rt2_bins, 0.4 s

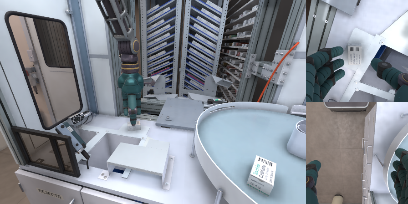R 640 127 300, 0 0 -100, 0 100 0, 202, tips 0 -119 232, 37 116 235, 0 116 235, -37 116 235. L 106 780 93, 0 0 -100, 41 -91 0, 75, tips 0 54 232, 37 -49 235, 0 -49 235, -37 -49 235. Camera 382 153 449, -23 89 -38, 97 25 0

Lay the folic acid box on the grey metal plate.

0 128 128 128 128 128 128 0 128 128 128 128 128 128 128 128 128 128 128 128 128 131 119 128 128 128 172 128 122 128 128 132 128 128 132 128 128 132 128
